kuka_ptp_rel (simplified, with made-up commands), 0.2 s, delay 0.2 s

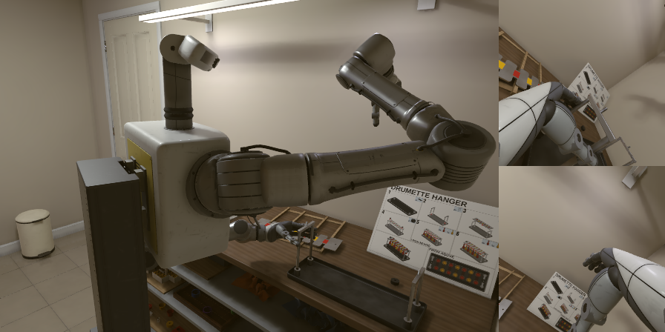R joints 86 51 -42 114 61 -89 58, 665 -83 584, 27 9 -96, 91 29 29, 104, tips 8 -18 129, 25 120 131, 6 121 131, -11 121 127. L joints -10 12 -22 120 46 -20 53, 529 68 142, 31 -95 -1, -95 -31 0, 95, tips 9 6 134, 24 -106 137, 7 -104 136, -11 -105 132. Torso joints 874. Base. Camera -197 -713 691, 51 82 -27, 85 -52 2

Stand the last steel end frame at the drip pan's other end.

L: PTP_REL {A1 0.02, A2 0.27, A3 -0.27, A4 -0.41, A5 0.38, A6 0.60, A7 -0.30}
L: GRIP(80.3)
